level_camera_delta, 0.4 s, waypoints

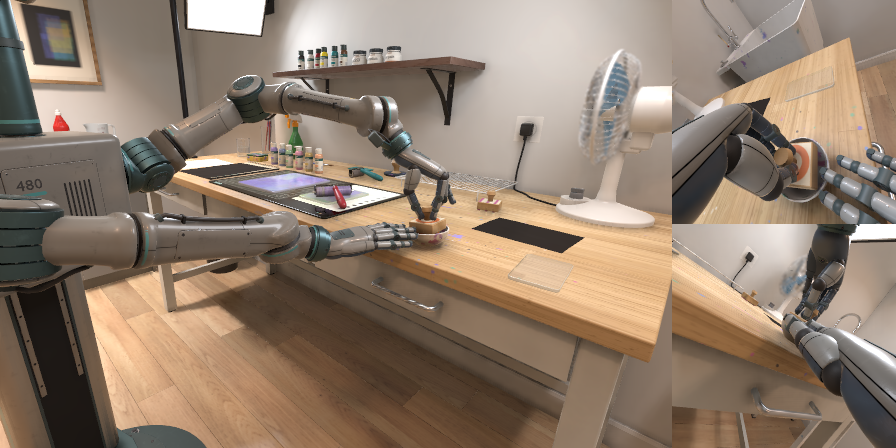R 81 307 662, 52 81 26, 79 -58 22, 26, tips 56 104 74, 27 140 92, 5 150 97, -18 141 93, -40 120 81. L 186 205 695, 4 99 -10, -97 6 22, 3, tips 16 -37 121, 23 -59 122, 4 -50 121, -12 -53 120, -28 -100 99. Camera 383, 0 31 95, 100 -1 0

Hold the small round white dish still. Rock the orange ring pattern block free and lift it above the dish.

R501506500501500504486t500500501i500500500m498489511r500500500l500500500 L506506495515500511497t505470484i496520492m500503499r500500500l500500500
